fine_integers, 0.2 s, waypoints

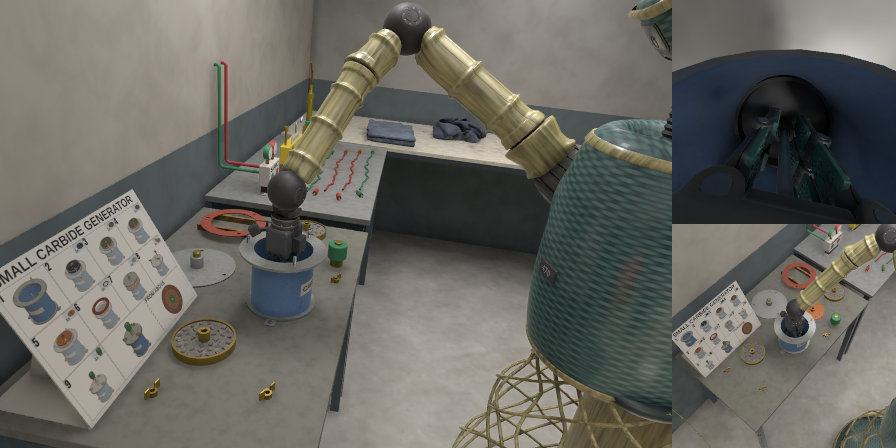R 719 -202 60, 0 0 -100, -45 -89 0, 21. Camera 698 770 660, -9 -91 -41, -99 5 10
71864,-20195,6037,30557,-7240,54,2111

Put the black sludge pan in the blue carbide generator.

71848,-20142,6105,30554,-7241,80,3548
